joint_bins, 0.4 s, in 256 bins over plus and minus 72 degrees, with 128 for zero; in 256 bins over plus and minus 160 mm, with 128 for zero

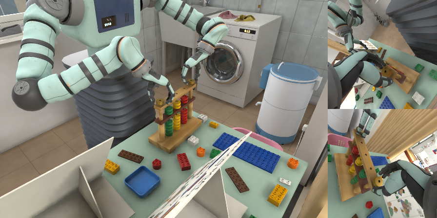R joints 35 45 -40 129 66 -94 62, 401 -107 934, -1 0 -100, 83 56 0, 37, tips 13 14 104, 20 64 105, 5 64 105. L joints 47 42 -42 105 116 -94 -20, 397 83 934, 1 0 -100, 27 96 1, 37, tips 13 -14 104, 20 -64 105, 5 -64 105. Torso joints 290. Base. Camera 832 -581 1320, -55 63 -55, 76 65 -3

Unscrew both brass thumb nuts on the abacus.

123 93 128 126 129 35 233 118 128 128 128 128 128 128 128 128 128 150 115 111 99 174 80 83 118 128 128 128 128 128 128 128 128 128 128 128 128 128
